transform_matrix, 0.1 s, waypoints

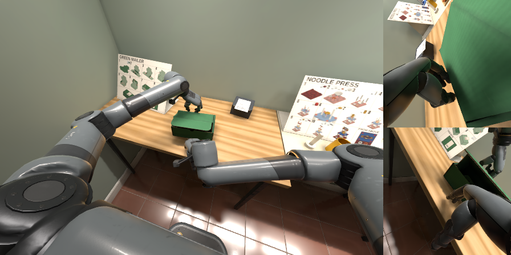R 415 121 831, 0 1 -100, 85 52 0, 96, tips 17 -13 122, 29 106 123, 6 108 124, -13 40 67. L 684 200 877, 26 17 -95, -25 96 11, 24, tips 17 -26 124, 25 -66 125, 6 -67 125, -13 -41 67. Head 18 47. Camera 126 25 1354, 65 21 -73, 31 -95 0
right matrix: -0.522 0.853 -0.003 0.415 0.853 0.522 0.006 0.121 0.007 0.001 -1.000 0.831; gripper: 0.096; thumb: 0.017 -0.013 0.122; index: 0.029 0.106 0.123; middle: 0.006 0.108 0.124; ring: -0.013 0.040 0.067
left matrix: -0.932 -0.247 0.264 0.684 -0.206 0.963 0.173 0.200 -0.297 0.106 -0.949 0.877; gripper: 0.024; thumb: 0.017 -0.026 0.124; index: 0.025 -0.066 0.125; middle: 0.006 -0.067 0.125; ring: -0.013 -0.041 0.067
head: 0.312 0.820

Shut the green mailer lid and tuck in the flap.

right matrix: -0.517 0.856 0.002 0.419 0.856 0.517 0.018 0.123 0.014 0.011 -1.000 0.834; middle: 0.006 0.107 0.124
left matrix: -0.932 -0.248 0.266 0.680 -0.207 0.963 0.173 0.200 -0.299 0.107 -0.948 0.870; gripper: 0.025; index: 0.025 -0.067 0.125; ring: -0.013 -0.040 0.066
